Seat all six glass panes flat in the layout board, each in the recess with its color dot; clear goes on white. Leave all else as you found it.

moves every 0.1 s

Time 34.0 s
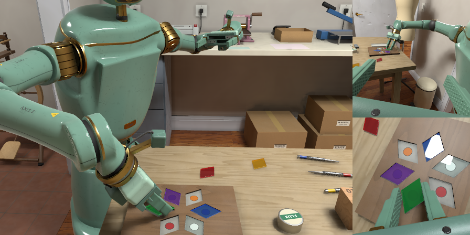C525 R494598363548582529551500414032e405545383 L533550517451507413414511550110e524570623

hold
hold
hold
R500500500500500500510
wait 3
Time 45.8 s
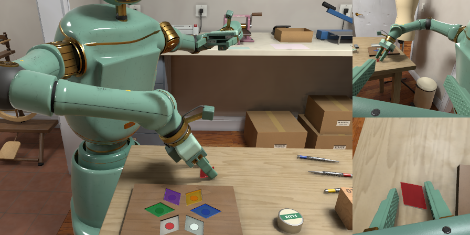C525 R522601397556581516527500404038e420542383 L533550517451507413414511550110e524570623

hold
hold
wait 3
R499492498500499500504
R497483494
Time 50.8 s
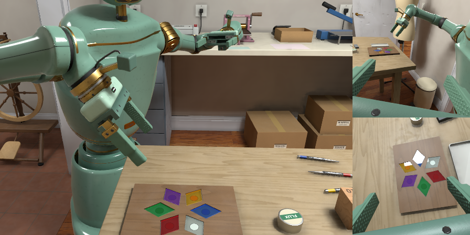C525 R486566369560580498497500400110e386539388 L533550517451507413414511550110e524570623

R495496506
hold
hold
R500500501
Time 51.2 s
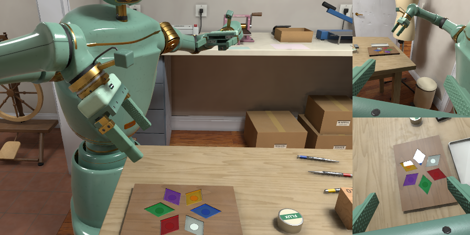C525 R486565369559580497495500400110e385539389 L533550517451507413414511550110e524570623

hold
hold
hold
hold
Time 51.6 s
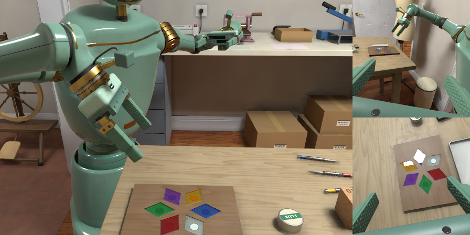C525 R486565370559580498496500400110e385539389 L533550517451507413414511550110e524570623

hold
hold
hold
hold
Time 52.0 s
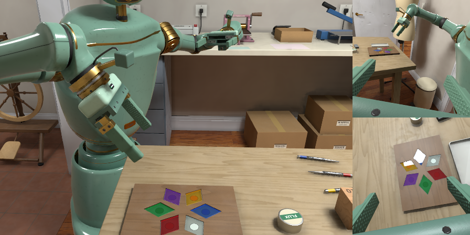C525 R486565370559580498496500400110e385539389 L533550517451507413414511550110e524570623

done
